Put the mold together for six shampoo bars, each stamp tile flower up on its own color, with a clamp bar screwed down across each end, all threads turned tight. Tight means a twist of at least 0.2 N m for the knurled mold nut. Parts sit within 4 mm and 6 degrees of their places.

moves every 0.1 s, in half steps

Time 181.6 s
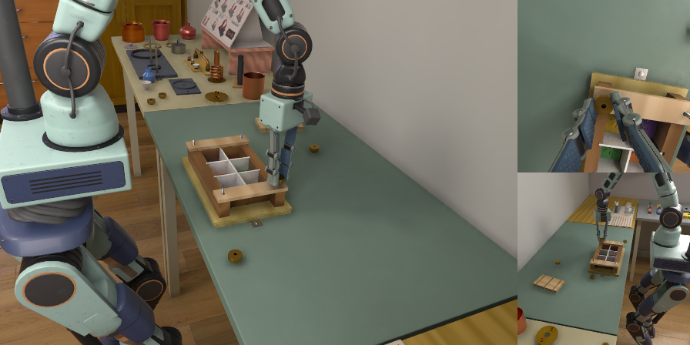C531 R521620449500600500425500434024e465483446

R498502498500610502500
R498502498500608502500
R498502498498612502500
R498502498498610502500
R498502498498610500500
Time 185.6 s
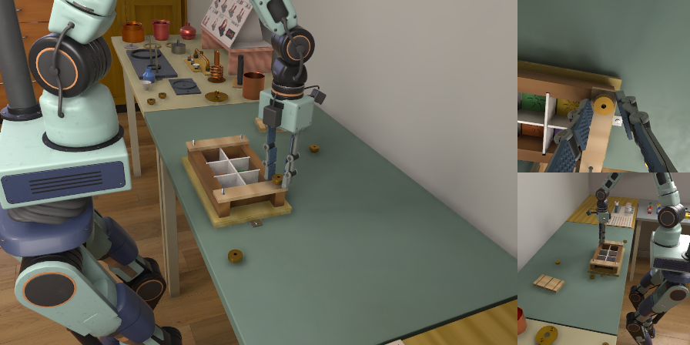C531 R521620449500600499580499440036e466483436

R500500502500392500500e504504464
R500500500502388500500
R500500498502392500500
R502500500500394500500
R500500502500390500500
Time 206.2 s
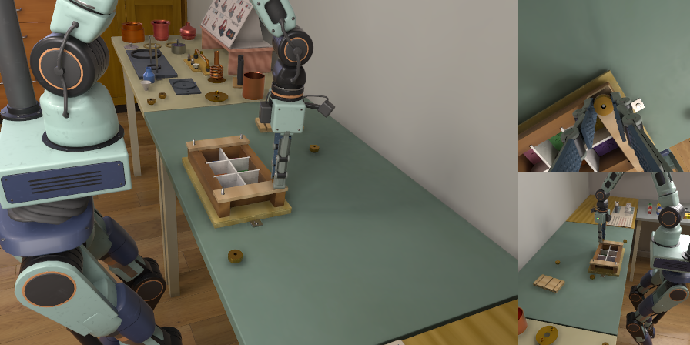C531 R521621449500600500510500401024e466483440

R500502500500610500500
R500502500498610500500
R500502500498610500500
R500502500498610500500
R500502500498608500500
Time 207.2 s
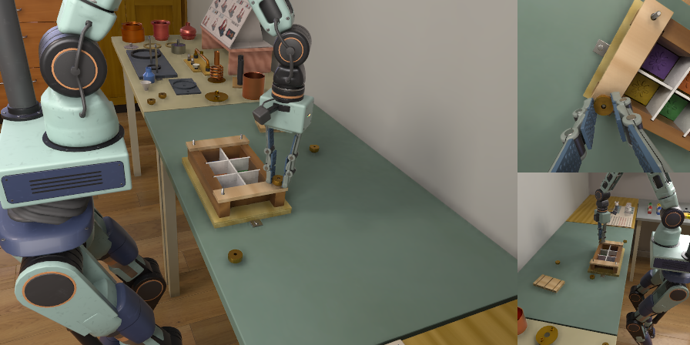C531 R521621449500600501413500549024e465484455

R498500498498610500500
R498500498498610500500
R498500498498606500500
R498500498498602500500
R498500498498576500500
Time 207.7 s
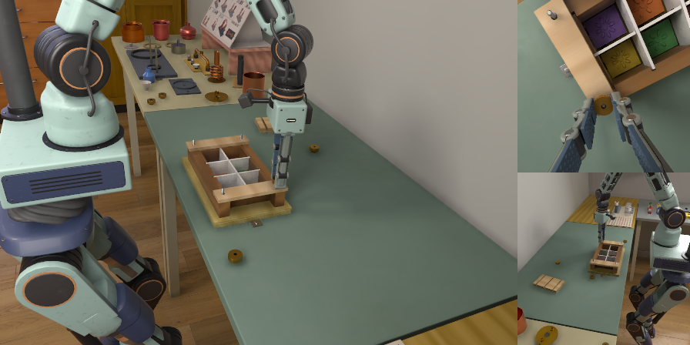C531 R522621449500600501484499599024e464486464

R498500498498540500500
hold
hold
R500500498500522502500
R500500498500540502500e501512528
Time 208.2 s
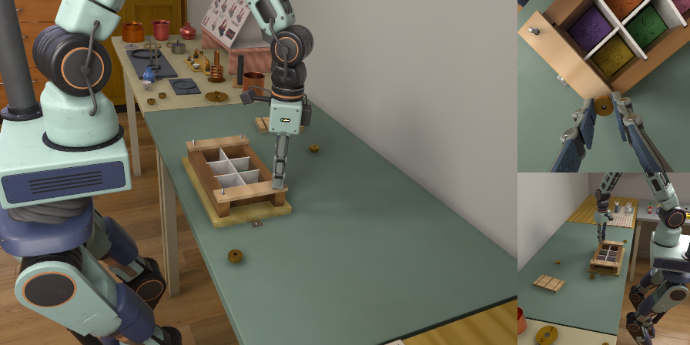C531 R521621449500600501511499599026e464487466

R500500498498532500500e498512534
R500500498498516498500
hold
R500500498500504500500
hold
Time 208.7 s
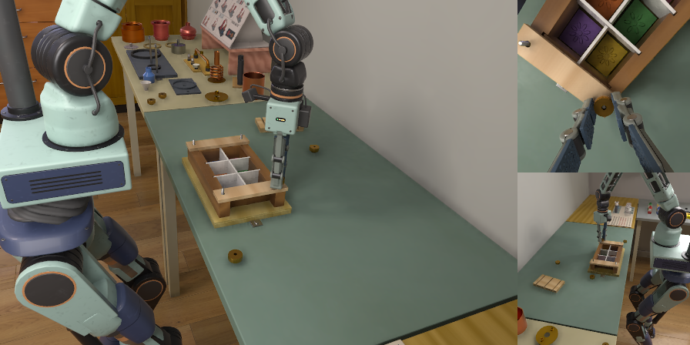C531 R521622449501600501522499598026e464488470

hold
R500498498500500500511
hold
hold
hold
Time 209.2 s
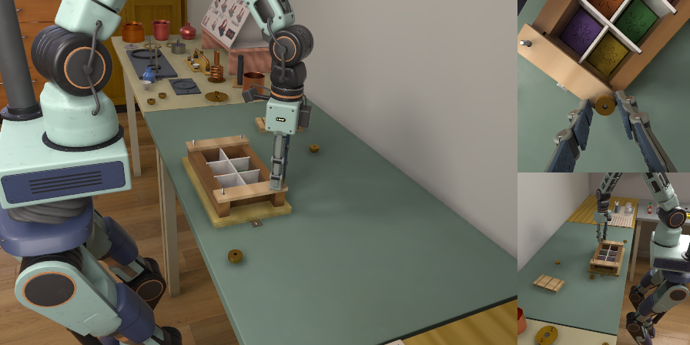C531 R521621448501600501522499598037e464488470

hold
hold
R502486500500488500500e490500513
R504472502500470500500e482496512
R510468517500440500500
R520472535500412502506
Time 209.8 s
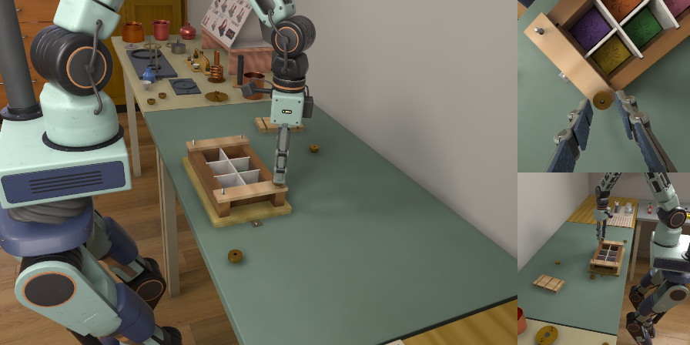C531 R522616450501600501497499600037e461487471

R539484565500400502500
R555494593500396500500
R565500610500394500500
R570502623500394500500
R572502625500396500500
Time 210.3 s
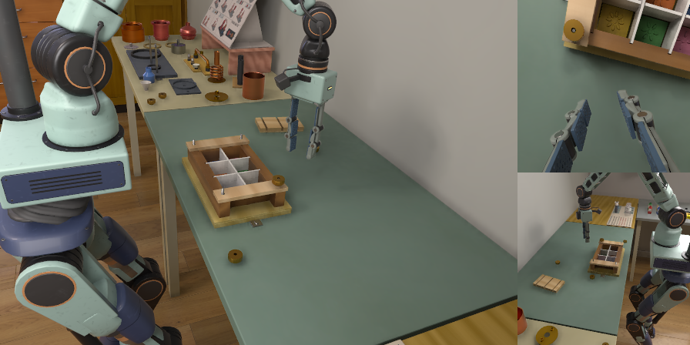C531 R537614475500600500416500553043e467492474

R574502626502394500500
R574502626502394500500
R574502624502396498500
R572500621502396498500
R569500617502394500500
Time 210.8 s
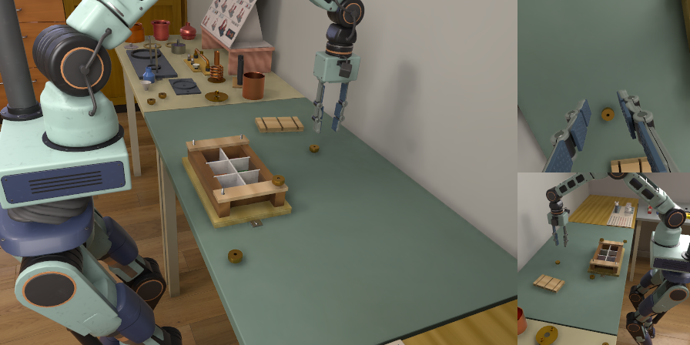C531 R556614510500600499410499457043e481509482

R555502593504394500500
R540502567504396500500
R524500537504406498500
R511500513502422498500
R504498504502450498500
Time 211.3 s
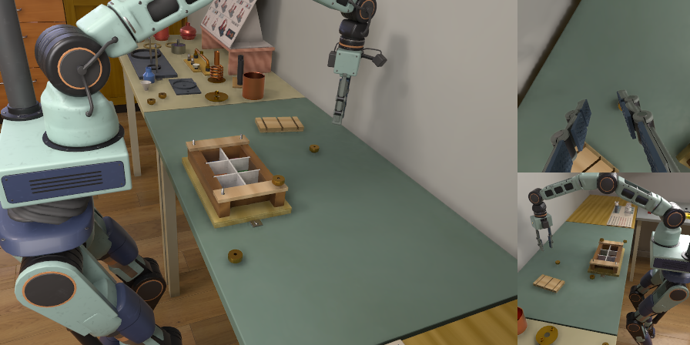C531 R565614525500600500478500402043e491524483

R500500500500482500500
R500500500500496500500
hold
hold
hold
B499500500
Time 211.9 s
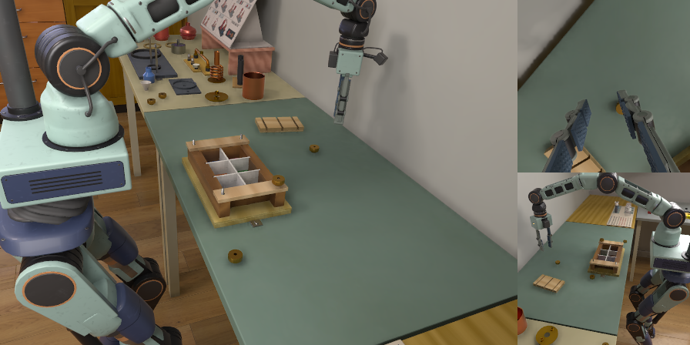C531 R565614526500600500486500401043e491524483

B490500500
B477501500
B466501500
B465501500
B475501500
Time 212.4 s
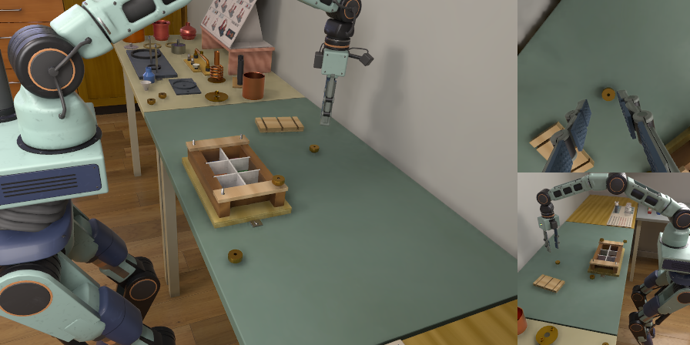C531 R554614521500600500486500401043e480524479

hold
hold
hold
hold
hold
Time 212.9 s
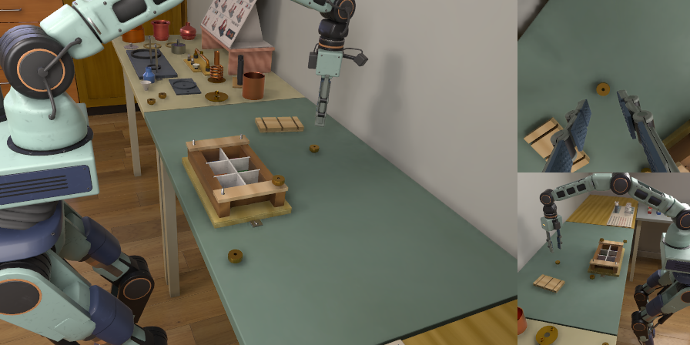C531 R552614520500600500486500401043e477524478

hold
R498504500
R498512502
R498534502
R498556500
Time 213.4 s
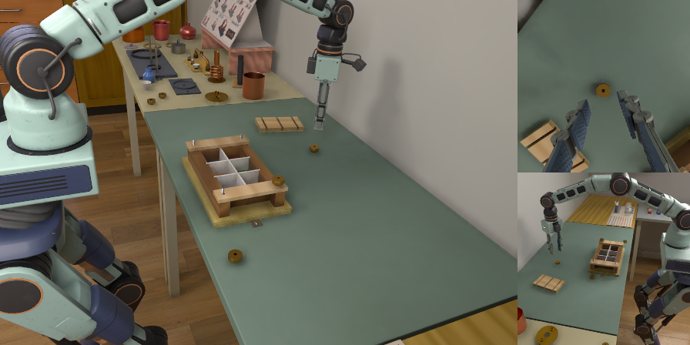C531 R551619521500600500486500401043e478525478

R500560500
R500546500
R500524500
hold
hold
hold
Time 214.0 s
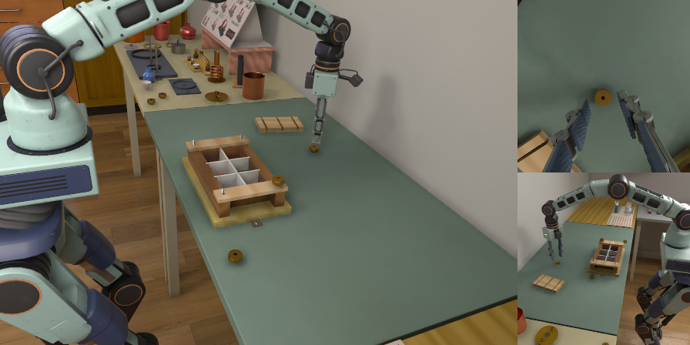C531 R551628521500600500486500401043e479529479

R500504500
R500512502
R498528502
R498538502
R498536500
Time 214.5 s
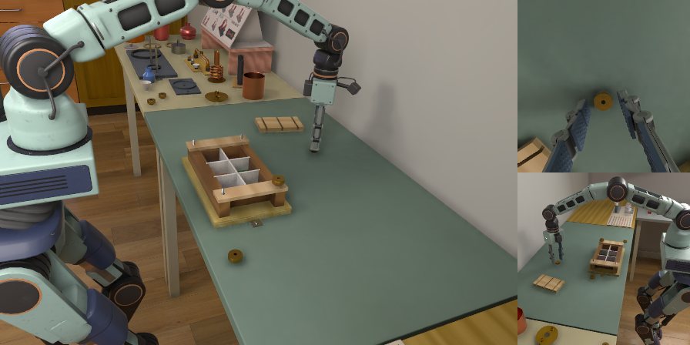C531 R551634521500600500486500401043e480532480

R500526500
R500514500
hold
hold
R500500500500500500460
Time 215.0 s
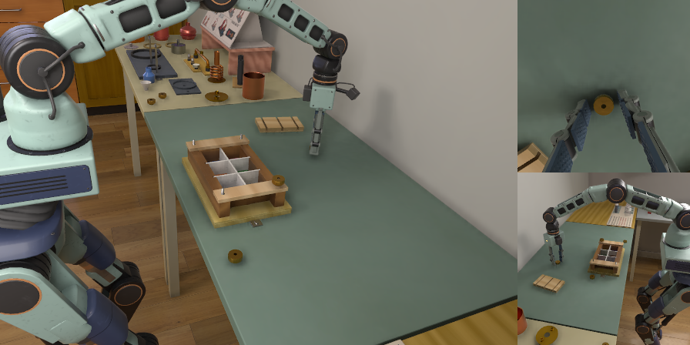C531 R551636521500600500486500401043e480534480

R500500500500500500460
R500500500500500500460
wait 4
R500500500
hold
hold
R494486497500492500500
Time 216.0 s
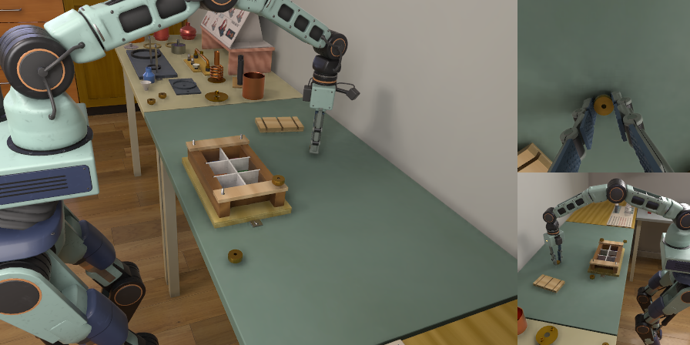C531 R551637521500600500486500401026e481534480

R485468494500478500500
R463438488500452500500
R444412479500426500500
R431402474500408502500
R421406470498396504500
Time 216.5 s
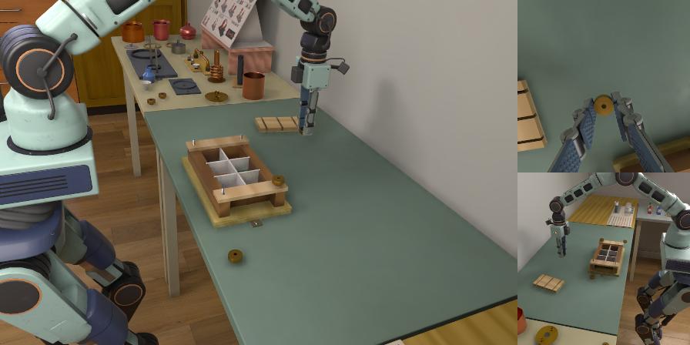C531 R540619517501600501538501407026e472512473

R419438470498394504500
R419468470498394502500
R423490469498396502500
R421496471500392502500
R421498470500394504500
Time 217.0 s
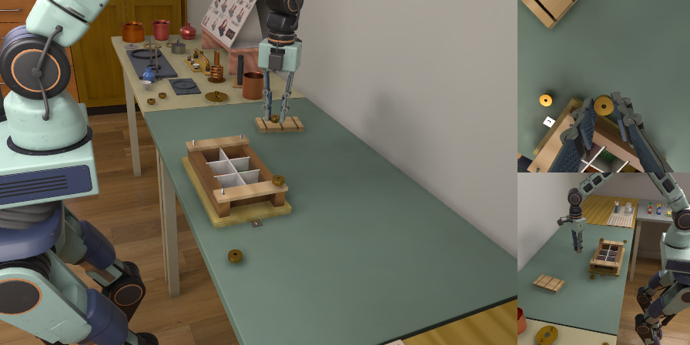C531 R518610508501600500599499483026e461493459

R421500471498396502500
R421500471498394502500
R421500471500392502500
R421500469500394502500
R421498470500396502500
